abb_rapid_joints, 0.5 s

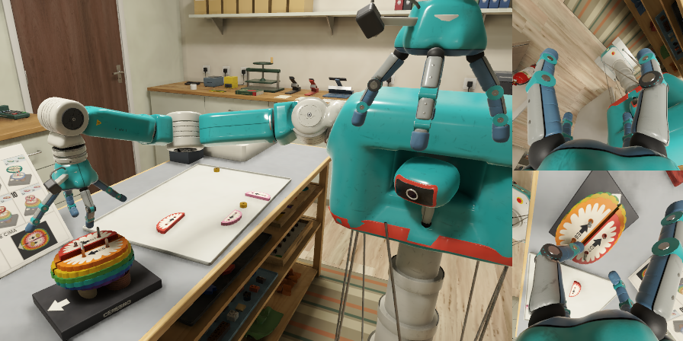R joints 32 77 -6 69 -107 108 -84, 414 -639 189, -1 0 -100, -27 -96 0, 55, tips 0 -34 123, 96 0 108, 0 34 123, -95 0 110. L joints 123 19 -62 55 -69 114 -20, 418 -18 457, 0 0 -100, 0 -100 0, 126, tips 0 73 123, 73 0 123, 0 -73 123, -73 0 123. Torso joints 414. Base. Camera 865 -6 550, -84 -42 -35, -45 89 1
T_ROB_R: MoveAbsJ [32.5,76.9,-5.8,69.2,-107.3,108.5,-84.2], vmax, fine, tool0;
T_ROB_R: g_MoveTo 54.8;
T_ROB_R: Set_thumb [0.0,-34.2,123.3];
T_ROB_R: Set_index [96.3,0.0,108.3];
T_ROB_R: Set_middle [0.0,34.0,123.1];
T_ROB_R: Set_ring [-94.8,0.0,109.9];
T_ROB_L: MoveAbsJ [123.4,19.4,-62.1,54.7,-68.7,114.2,-19.8], vmax, fine, tool0;
T_ROB_L: g_MoveTo 126.1;
T_ROB_L: Set_thumb [0.0,72.7,123.1];
T_ROB_L: Set_index [72.8,0.0,123.1];
T_ROB_L: Set_middle [0.0,-72.8,123.1];
T_ROB_L: Set_ring [-72.8,0.0,123.1];
Set_torso [414.0];
Set_base [0.0,0.0,0.0];

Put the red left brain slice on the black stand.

T_ROB_R: MoveAbsJ [27.2,78.2,-1.2,72.6,-106.1,109.1,-83.6], vmax, fine, tool0;
T_ROB_R: g_MoveTo 56.6;
T_ROB_R: Set_thumb [0.0,-34.7,123.3];
T_ROB_R: Set_index [95.9,0.0,108.5];
T_ROB_R: Set_middle [0.0,35.0,123.1];
T_ROB_R: Set_ring [-96.9,0.0,107.8];
T_ROB_L: MoveAbsJ [123.4,19.4,-62.0,55.0,-68.6,114.1,-19.6], vmax, fine, tool0;
Set_base [0.1,-0.1,0.0];
